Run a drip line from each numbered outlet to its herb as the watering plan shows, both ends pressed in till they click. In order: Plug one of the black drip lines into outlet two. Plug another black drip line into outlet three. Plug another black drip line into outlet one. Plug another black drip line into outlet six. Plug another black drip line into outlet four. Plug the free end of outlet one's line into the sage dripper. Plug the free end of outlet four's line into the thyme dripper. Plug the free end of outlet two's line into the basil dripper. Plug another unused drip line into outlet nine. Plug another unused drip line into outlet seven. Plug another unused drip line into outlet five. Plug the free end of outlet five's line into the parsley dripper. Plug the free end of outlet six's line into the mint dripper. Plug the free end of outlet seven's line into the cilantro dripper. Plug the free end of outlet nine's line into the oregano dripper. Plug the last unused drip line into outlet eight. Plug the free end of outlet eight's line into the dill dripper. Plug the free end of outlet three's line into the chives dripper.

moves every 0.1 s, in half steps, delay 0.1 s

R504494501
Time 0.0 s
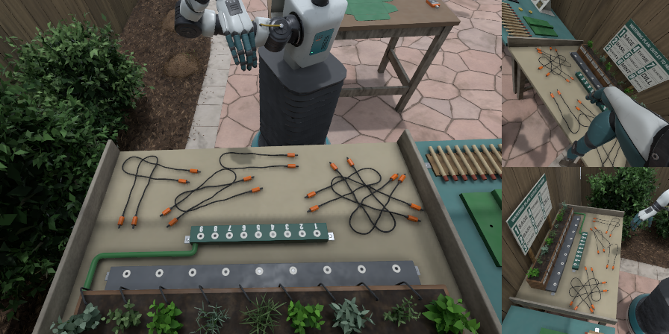C556 R491606421500600500541500409096t515488623i521606624m504606625r487607622l472604602e442612487

Rm500498500
Ri498500500m500481499r500489501l500498501
Ri496500500m500456485r500458494l502476507
Ri495500500m502445462r502437467l506446496
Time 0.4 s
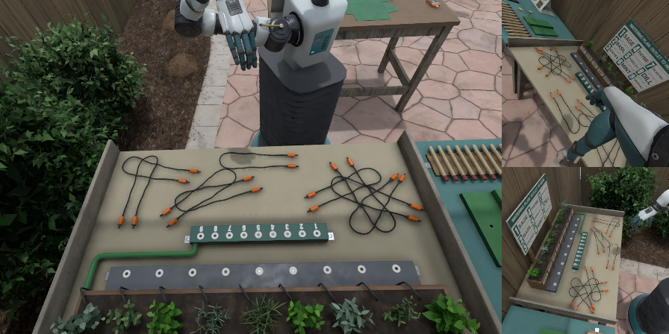C556 R491606421500600500541500409096t515488623i520606624m504594625r487600622l472602603e442611487

Rm502458456r503449447l507439468
Ri498500500m502482469r502476456l505461455
Rr501496479l501489465
Rm500499494l500501483
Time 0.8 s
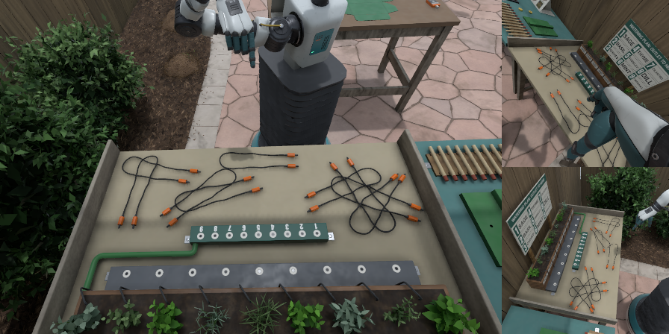C556 R491606421500600500541500409071t515488623i516604624m506544580r490540572l479538570e442611487

Rm500500495r500500498
R502492502r500501496l501500497e498508489
R501484504e498500491
R501474504r500500498e497488495
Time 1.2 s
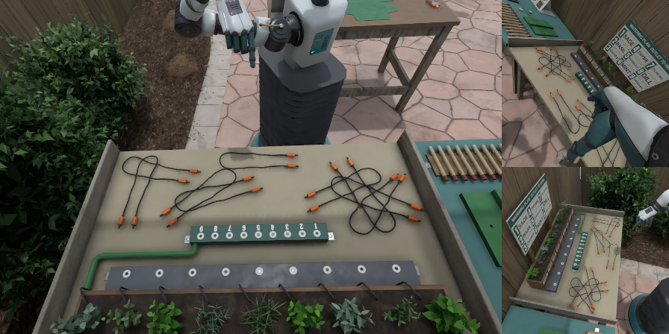C556 R491606421500600500541500409072t515488623i516605624m506544575r490540568l479539560e442611487

R503464505r500500499e496474499
R503456505498500500500e496462499
R503446503e498440518
R504440501e503420533
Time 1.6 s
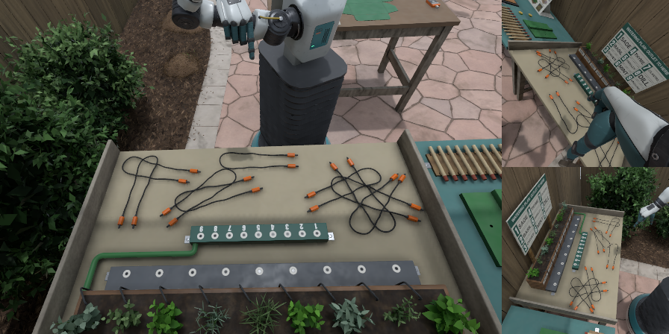C556 R491599422500600499541499409072t515488623i516605624m506544574r490540566l479539560e441605489

R504442501e502424527
R504448501e498444510
R504454501e494458499
R502452498e496454501
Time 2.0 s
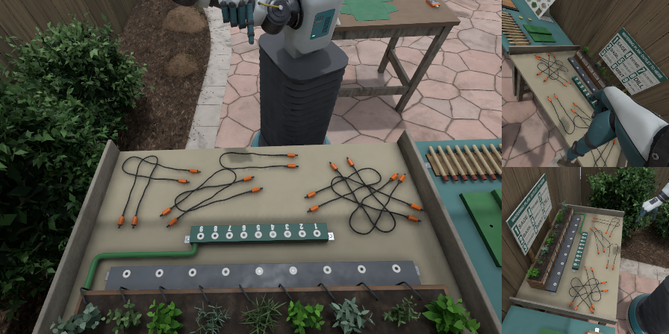C556 R491588422500600499541499409072t515488623i516605624m506544574r490540566l479539560e442589496

R504450499e497450503
R504448501e497448503
R504452501e494456499
R504452499e496454501
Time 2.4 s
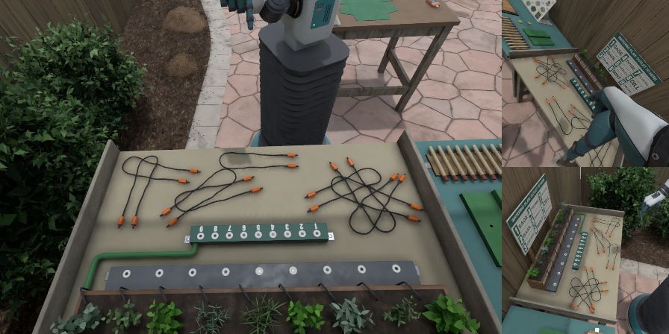C556 R491579422500600499541499409072t515488623i516605624m506544574r490540566l479539560e442577499

R505454497e496456499
R504454499e496456499
R504456499e495460497
R504456499e495460497
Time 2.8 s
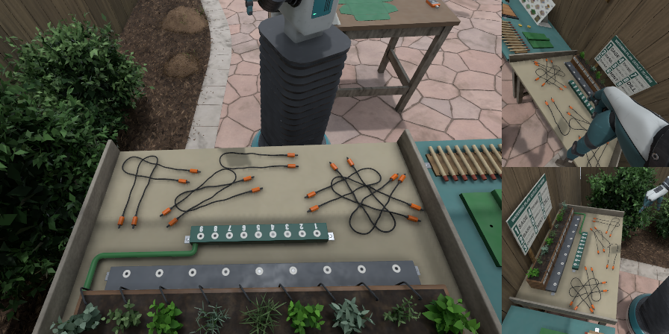C556 R491571422500600499541499409072t515488623i516605624m506544574r490540566l479539560e442566500

R504452499e498454502
R504454499e498454500
R504456499e497458497
R507458497e495464495
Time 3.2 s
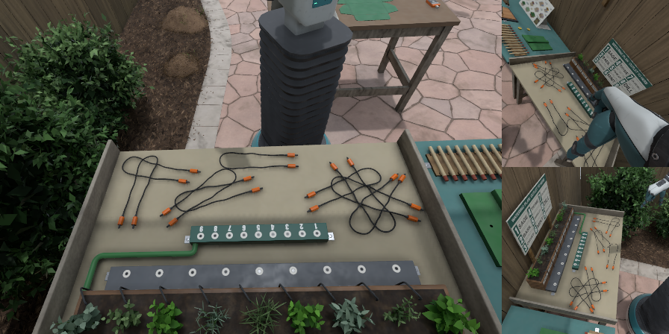C556 R491562422500600499541499409072t515488623i516605624m506544574r490540566l479539560e442555502

R505458497e493466492
R505456497e495462493
R504458499e495462493
R504456499e497460495
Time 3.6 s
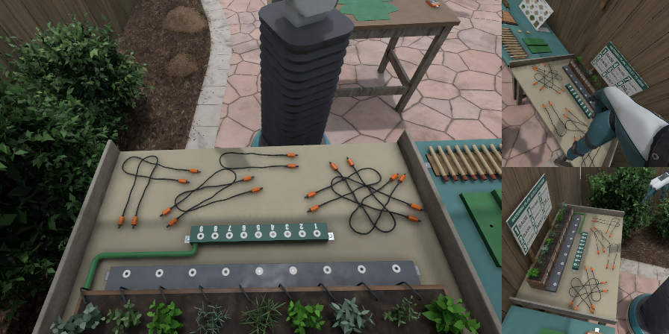C556 R491554422501600499541499409072t515488623i516605624m506544574r490540566l479539560e442546502

R504458499e495466493
R505460497e494468491
R505460497502500500500e496466491
R505456497e495462493
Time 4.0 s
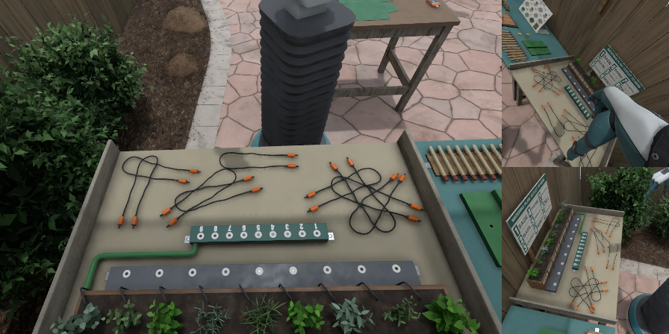C556 R491547422500600499541499409072t515488623i516605624m506544574r490540566l479539560e442538503

R505456497e492470488
R507464497e485488476
R506474499e485500476
R504484499e490504481
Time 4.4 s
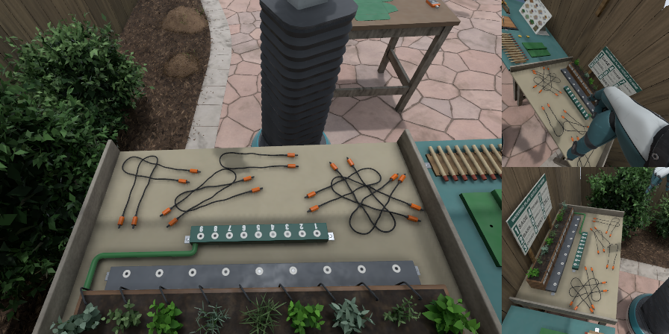C556 R491539422500600500541500409072t515488623i516605624m506544574r490540566l479539560e442530502

hold
hold
R506494499
hold
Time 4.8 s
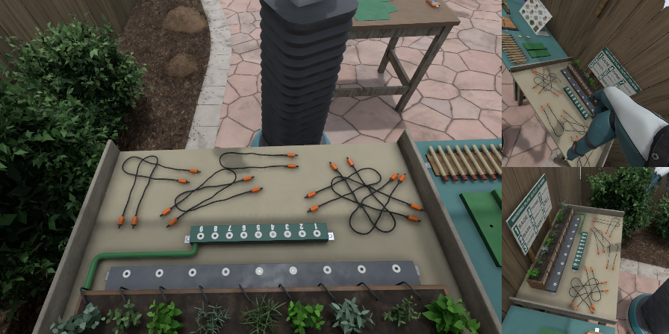C556 R491539421500600500541500409072t515488623i516605624m506544574r490540566l479539560e441530500

R504494499
hold
B502495506
B508486519
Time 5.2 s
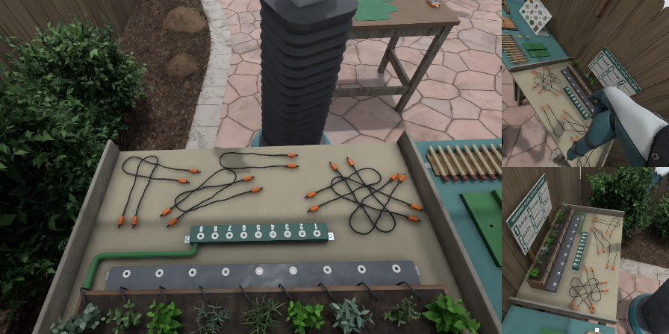C556 R491538422500600500541500409072t515488623i516605624m506544574r490540566l479539560e441529501

B514474535
B520463549
B525455560
B529450567
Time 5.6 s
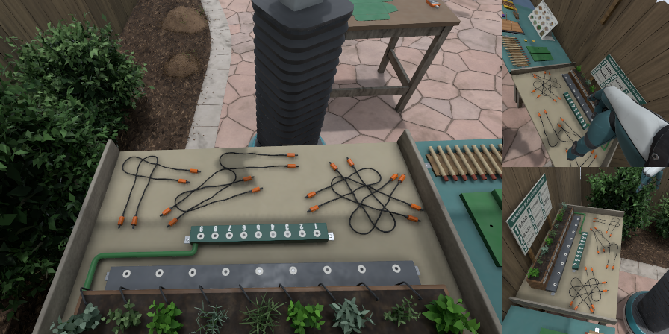C556 R496538404500600500551500414072t515488623i516605624m506544574r490540566l479539560e437530480

B531447572
B530449570
B528452566
B525457558
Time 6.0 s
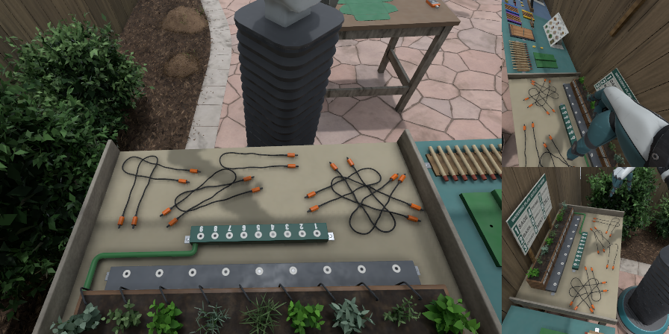C556 R509539371500600501568500427072t515488623i516605624m506544574r490540566l479539560e437529437

B520466547
B513477531
B506488516
hold
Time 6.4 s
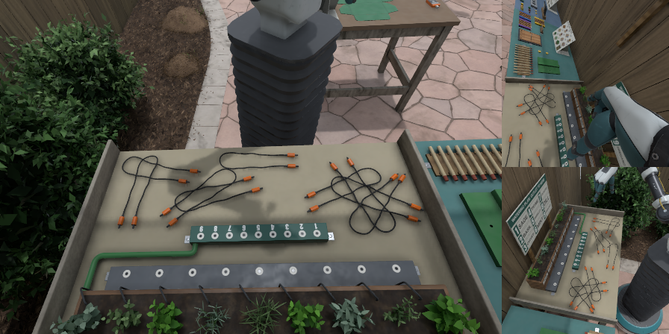C556 R522539354500600501577501436072t515488623i516605624m506544574r490540566l479539560e441528408

hold
hold
R502496492500500500500
hold
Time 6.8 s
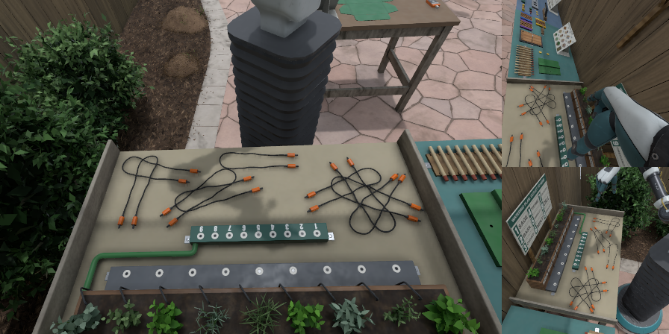C556 R521538357500600500577500436072t515488623i516605624m506544574r490540566l479539560e441528406

hold
hold
hold
hold
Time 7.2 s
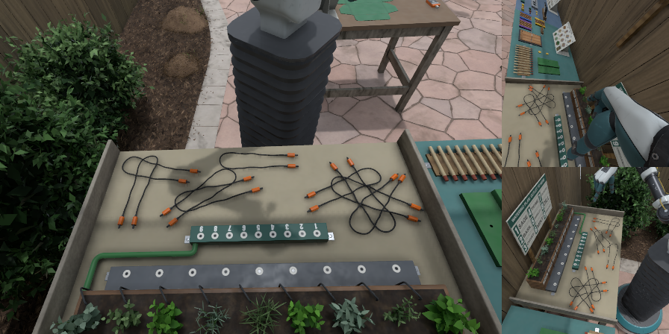C556 R521538355500600500577500436072t515488623i516605624m506544574r490540566l479539560e441529405

hold
hold
R507498497502498500500
R511506498504494501500
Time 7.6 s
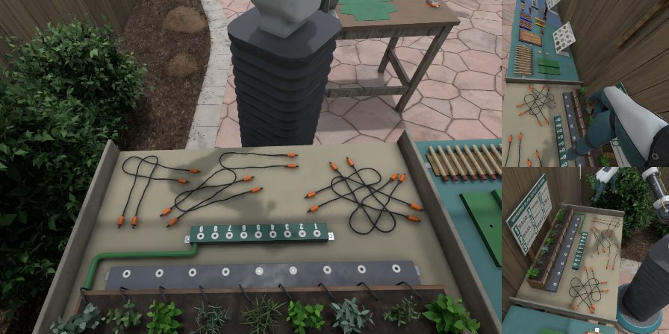C556 R521538356500600500577500436072t515488623i516605624m506544574r490540566l479539560e441529405

R519516498510486502500
R529526498516478503500
R537534498520472502500
R544542497523468499500
